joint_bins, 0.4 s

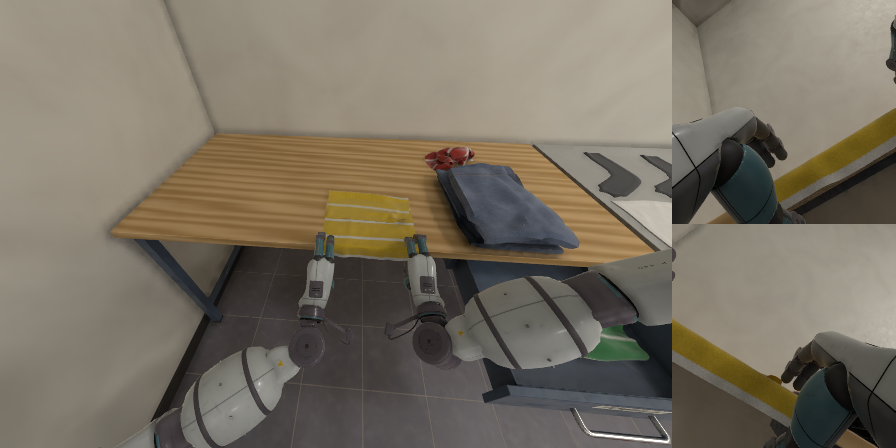R joints -66 137 39 124 -42 -101 129, 658 -175 783, 85 0 -53, 53 0 85, 79, tips 21 8 153, 30 107 154, 6 108 154. L joints 34 31 -48 118 -85 -54 97, 645 69 790, 94 0 -34, -34 -1 -94, 75, tips 21 -10 153, 30 -105 154, 5 -106 154. Torso joints 375. Base. Head 5 45. Camera 236 7 1328, 70 6 -71, 9 -100 0

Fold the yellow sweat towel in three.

130 129 132 120 133 137 131 170 128 128 128 128 128 128 128 128 128 135 124 131 120 132 133 129 162 128 128 128 128 128 128 128 128 128 128 128 128 128 128 128
